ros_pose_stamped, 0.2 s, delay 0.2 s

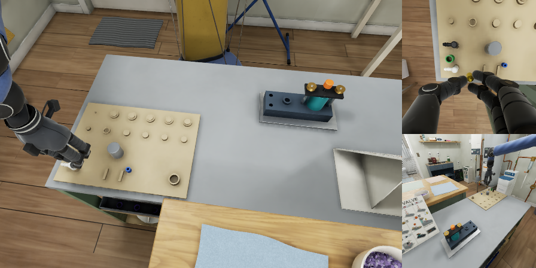R 875 -642 118, 1 0 -100, 41 91 0, 4, tips 0 -15 176, 15 16 178, -15 8 177. Base. Camera 1214 -357 704, -47 11 -88, 26 96 -2
pose: {position: {x: 0.8748, y: -0.6424, z: 0.1185}, orientation: {x: 0.212, y: 0.977, z: 0.000, w: 0.005}}
gripper: {position: 0.0042}
thumb: {thumb_x: 0.0000, thumb_y: -0.0146, thumb_z: 0.1760}
index: {index_x: 0.0152, index_y: 0.0161, index_z: 0.1784}
middle: {middle_x: -0.0152, middle_y: 0.0081, middle_z: 0.1769}
base: {forward: 0.0000, left: 0.0000, turn_left: 0.000}

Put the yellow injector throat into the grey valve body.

pose: {position: {x: 0.8670, y: -0.5426, z: 0.1337}, orientation: {x: 0.081, y: 0.997, z: 0.001, w: 0.003}}
gripper: {position: 0.0000}
thumb: {thumb_x: 0.0000, thumb_y: -0.0119, thumb_z: 0.1749}
index: {index_x: 0.0152, index_y: 0.0121, index_z: 0.1772}
base: {forward: 0.0001, left: 0.0000, turn_left: 0.000}
